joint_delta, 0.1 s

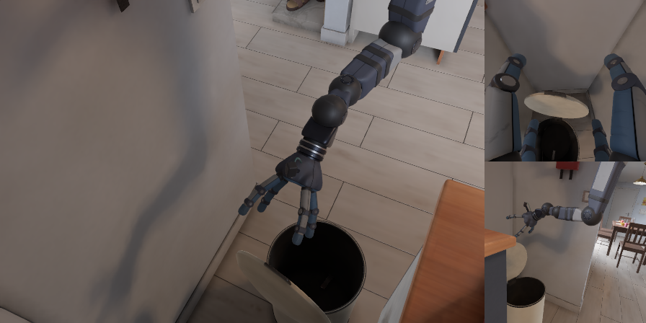R joints 38 3 93 -13 -38 133, 447 -276 888, 75 -37 -54, -66 -51 -56, 150, tips 0 -86 147, 86 0 147, 0 86 147, -86 0 147. Torso joints 684. Base. Camera 839 -219 1682, -55 -16 -82, -13 99 -10

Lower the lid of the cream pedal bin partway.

R502500500496500502500t500500500i500500500m500500500r500500500 B494447562
